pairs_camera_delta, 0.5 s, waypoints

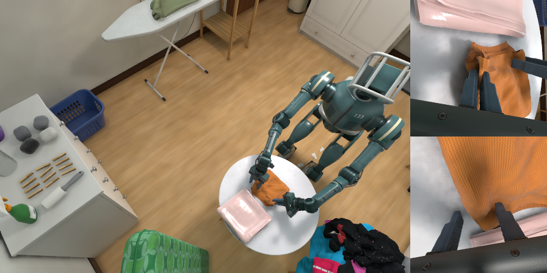R 303 291 1442, -12 75 65, 67 55 -50, 50. L 408 378 1375, -65 11 75, -27 -96 -10, 6. Base. Camera 2134, 2 -47 -88

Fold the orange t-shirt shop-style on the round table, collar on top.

R: position x=+9 y=+9 z=-3 rotation rx=-4.1 ry=+3.0 rz=-1.7 grip=-34 | L: position x=+0 y=+0 z=+0 rotation rx=+0.0 ry=+0.0 rz=+0.1 grip=-3 | base forward=+0 left=+0 turn_left=+0.0
